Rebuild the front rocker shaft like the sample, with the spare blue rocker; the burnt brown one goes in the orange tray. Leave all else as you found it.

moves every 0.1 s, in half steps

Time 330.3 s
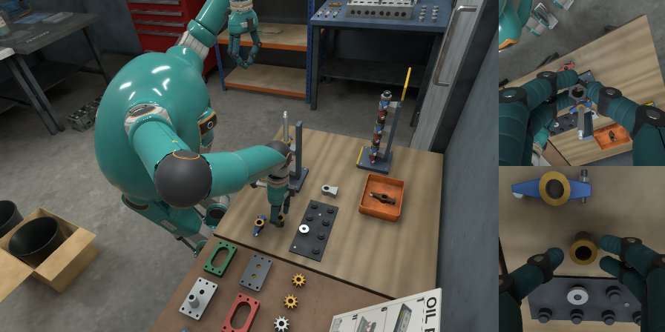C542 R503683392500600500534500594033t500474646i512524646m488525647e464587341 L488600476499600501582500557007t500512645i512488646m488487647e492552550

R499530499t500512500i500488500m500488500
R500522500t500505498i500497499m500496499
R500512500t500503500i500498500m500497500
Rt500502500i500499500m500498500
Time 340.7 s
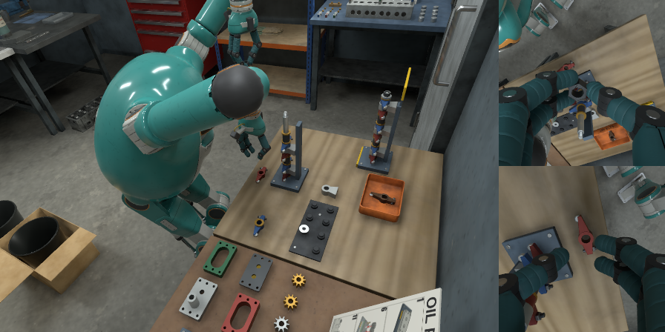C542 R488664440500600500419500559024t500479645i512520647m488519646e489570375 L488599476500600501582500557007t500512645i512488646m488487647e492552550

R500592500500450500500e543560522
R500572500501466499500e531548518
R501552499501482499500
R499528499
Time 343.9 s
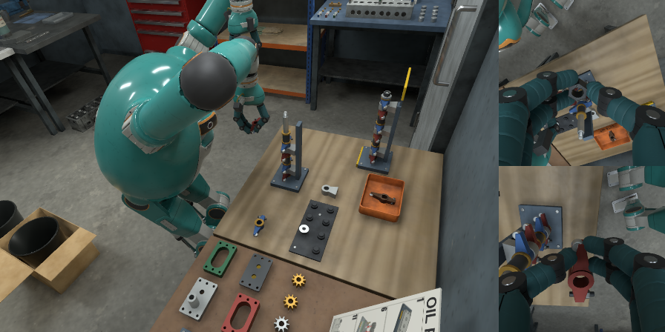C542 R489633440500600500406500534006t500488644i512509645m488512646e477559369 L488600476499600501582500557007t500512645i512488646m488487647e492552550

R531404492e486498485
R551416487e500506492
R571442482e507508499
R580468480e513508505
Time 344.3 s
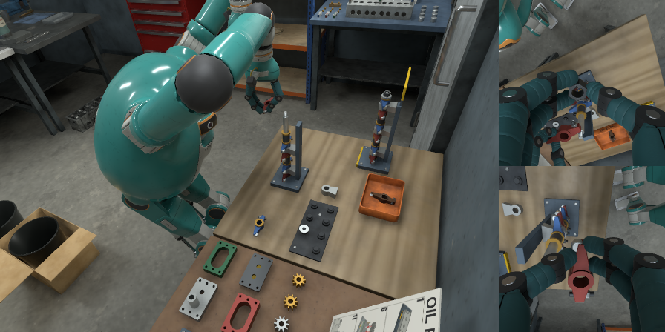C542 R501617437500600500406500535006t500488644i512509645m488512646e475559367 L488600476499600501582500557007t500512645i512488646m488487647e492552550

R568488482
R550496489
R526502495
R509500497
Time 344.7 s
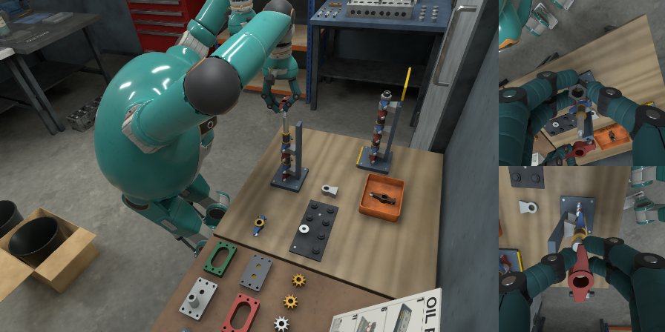C542 R510617435500600500406500535006t500488644i512509645m488512646e478561368 L488600476499600501582500557007t500512645i512488646m488487647e492552550

hold
R500500500
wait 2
R499500501
hold
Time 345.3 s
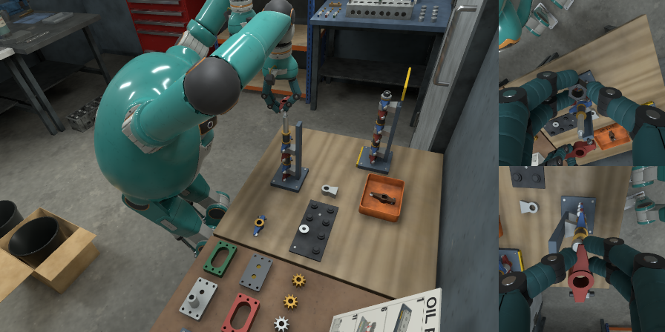C542 R510617435500600500406500535006t500488644i512509645m488512646e478561368 L488600476499600501582500557007t500512645i512488646m488487647e492552550

R500500503i500483492
hold
hold
hold
R501514499504500502500
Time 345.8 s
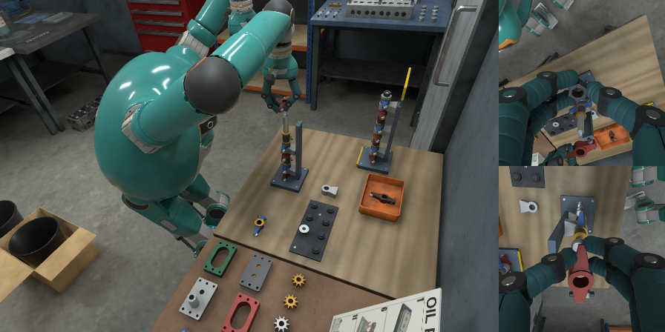C542 R510617435500600500406500535006t500488644i512509645m488512646e478561368 L488600476499600501582500557007t500512645i512488646m488487647e492552550

R503528497508500503500
R503532497507500502500
R501532499
R500528500m500477488
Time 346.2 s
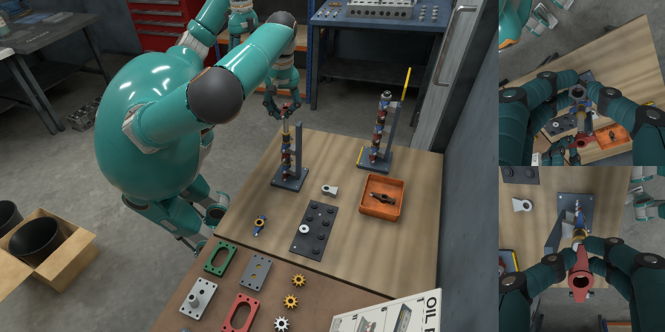C542 R511623435499600504406498534006t500488644i512509645m488512646e479565366 L488600476499600501582500557007t500512645i512488646m488487647e492552550

R500522500
hold
R500504500
hold
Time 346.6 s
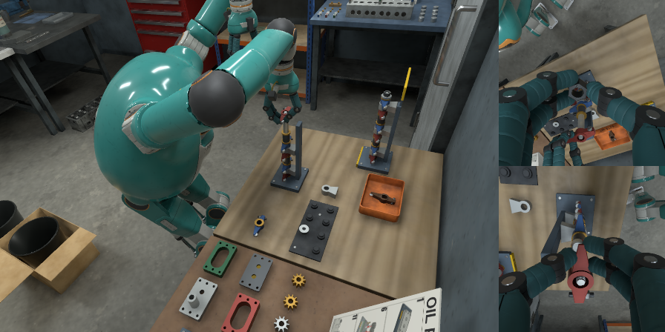C542 R511626435499600504406498534006t500488644i512509646m488512646e479566365 L488600476500600501582500557007t500512645i512488646m488487647e492552550

hold
hold
hold
hold
hold
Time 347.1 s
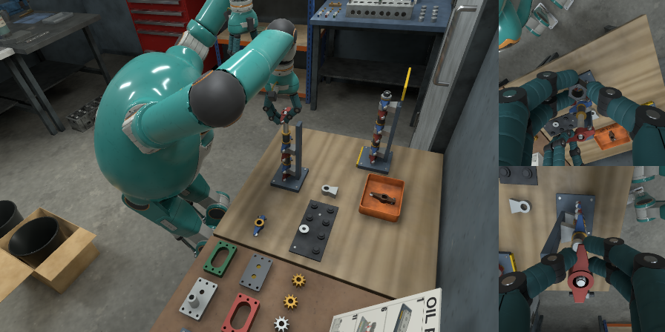C542 R511626435499600504406498534006t500488644i512509646m488512646e479566365 L488600476499600501582500557007t500512645i512488646m488487647e492552550

R503498500
hold
hold
hold
R500518500
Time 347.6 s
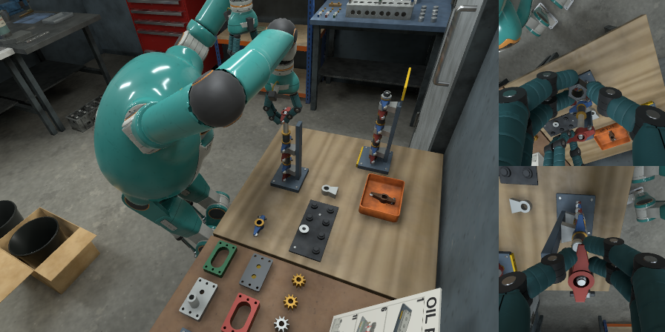C542 R511626435499600504406497534006t500488644i512509645m488512646e479566365 L488599476500600501582500557007t500512645i512488646m488487647e492552550

R500536500
R501550501e507514496
R501552501e509514497
R500542500e507512499
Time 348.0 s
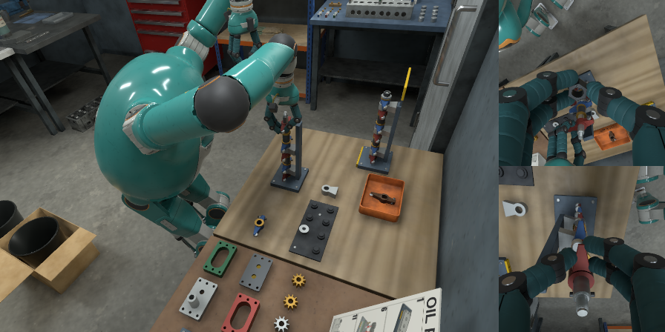C542 R511636435499600504406497534006t500488644i512509645m488512646e481569365 L488600476499600501582500557007t500512645i512488646m488487647e493552550

R500528500
R501516501
hold
hold
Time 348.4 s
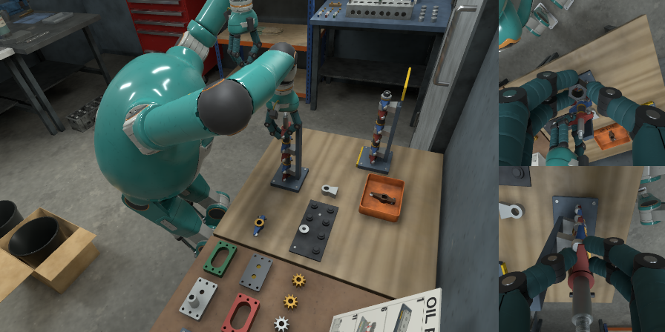C542 R511640435499600504406497534006t500488644i512509645m488512646e482570365 L488599476500600501582500557007t500512645i512488646m488487647e492552550

hold
Rt500518492i500487495m500482492
R503498500t500506498i500496499m500494498
Rt500499500i500501500m500501500
Rt500498500i500502500m500502500
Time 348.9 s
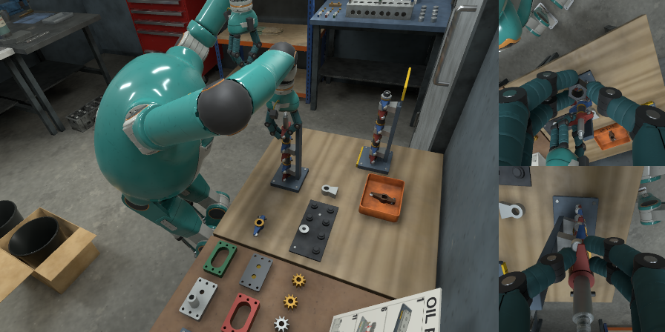C542 R511639435499600504406497534008t500486645i512510646m488513647e482570365 L488600476500600501582500557007t500512645i512488646m488487647e492553550

R500500500t500497499i500503499m500502499
Rt500496500i500504500m500503500
Rt500494500i500508500m500505499
R500500500t500496501i500507501m500504500
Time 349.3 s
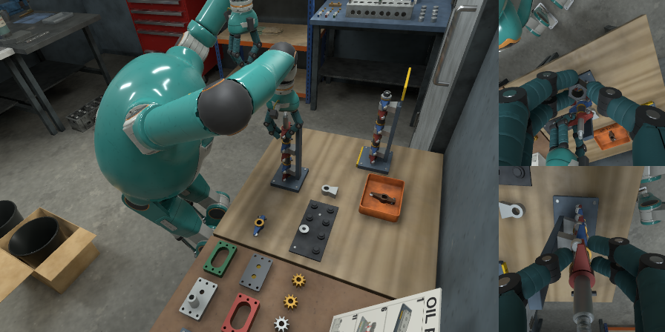C542 R511639435499600504406498534017t500482645i512515646m488517646e482570365 L488600476499600501582500557007t500512645i512488646m488487647e493553550

hold
R499492499
R499474496t500499500
R496462482i500501500
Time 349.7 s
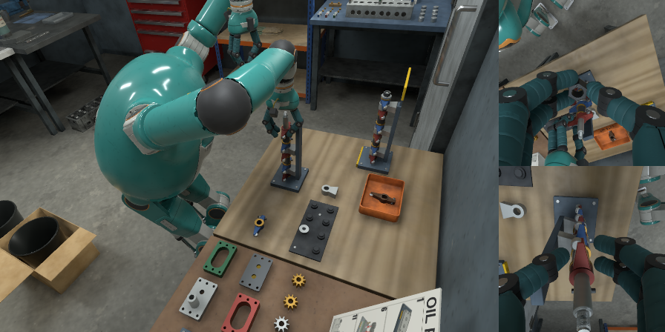C542 R511637434499600504406498534023t500479645i512519646m488519646e481569364 L488600476499600501582500557007t500512645i512488646m488487647e492553550

R493466452501504501500
R507474438500514500500t500493500i500507500m500507500
R549478453500536500500i500507500m500508500
R588480474499554501500i500506500e516494520
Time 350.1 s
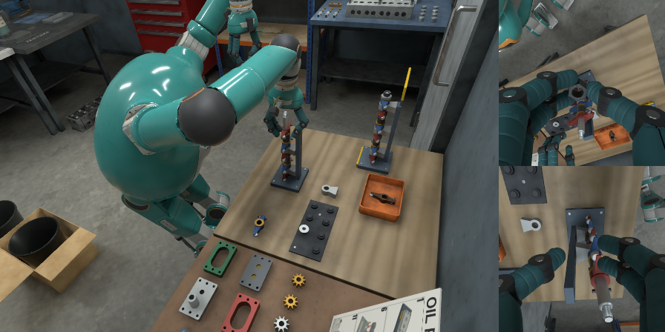C542 R515630424500600505412497547033t500474645i512524646m488524646e475569358 L488599476500600501582500557007t500512645i512488646m488487647e492552550

R604482487497560500500e531490539
R602490491497562500500e536494543
R595510490497566500500 Lt500493497i500504499
R582534491497570500500
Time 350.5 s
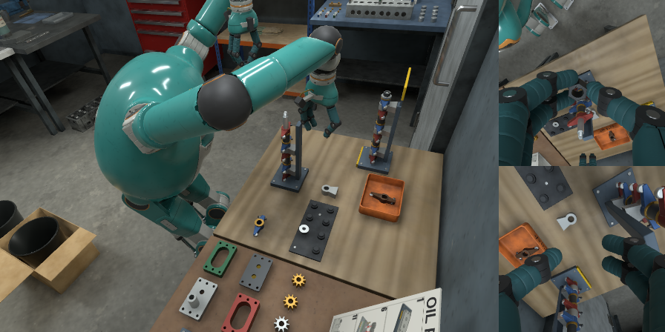C542 R537629421500600503443498582038t500472645i512527647m488527646e483569367 L488600476500600501582500557007t500512645i512488646m488487647e492552550

R561562495497572500500
R537586498497568500500
R516602499499564499500
R504608499499560499500
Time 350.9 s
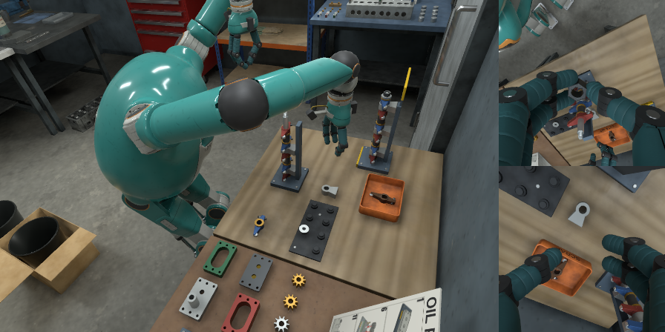C542 R546646420501600501492499600038t500472645i512527647m488527646e490574372 L488600476499600501582500557007t500511645i512488646m488487647e492552550

R500608500500558500500e518528508
R500606500500558500500
R500602500499556501500
R500590500500546500500
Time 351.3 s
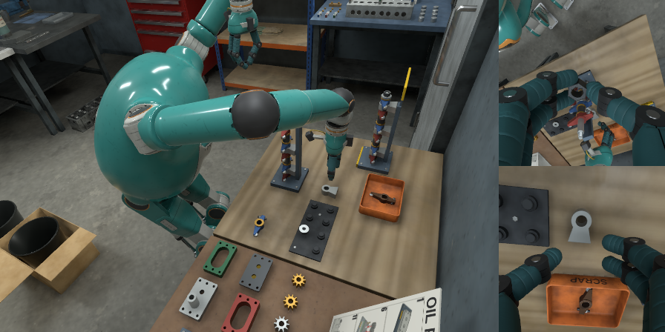C542 R546670420500600500535500594038t500472645i512527647m488527646e495582374 L488600476500600501582500557007t500511645i512488646m488487647e492552550

R500570500500528500500
R500546500500514500500
R500520500
R500504500
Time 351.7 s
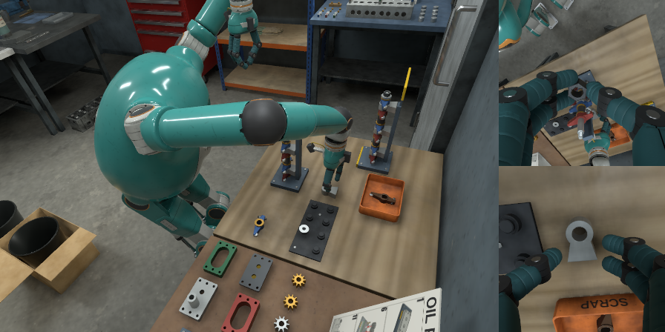C542 R546681420500600500548500588038t500472645i512527647m488527646e497587376 L488600476499600501582500557007t500511645i512488646m488487647e492552550

hold
hold
R500512500500502500500
R499522501
